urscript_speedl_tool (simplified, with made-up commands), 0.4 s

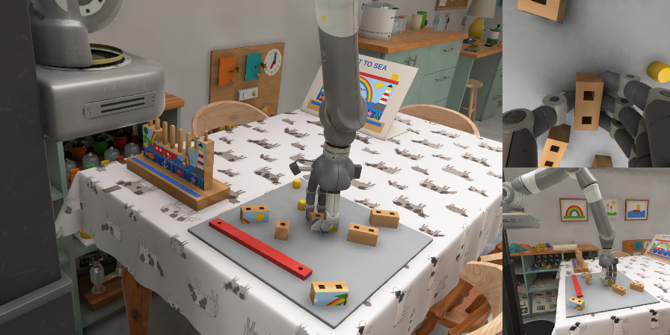R 225 576 953, 0 100 3, -3 -3 100, 25, tips 0 -24 175, 30 25 178, 0 24 178, -30 24 178. Base. Camera 612, 3 43 90, 100 -8 0

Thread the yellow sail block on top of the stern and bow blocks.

speedl(in_tool([0.034, 0.035, -0.153, 0.00, -0.01, 0.04]), a=5)
rq_move(238)
set_thumb([0.000, 0.005, 0.000])
set_index([0.000, -0.007, -0.001])
set_middle([0.000, -0.005, 0.000])
set_ring([0.000, -0.006, 0.001])
set_base([0.000, 0.000, 0.000])
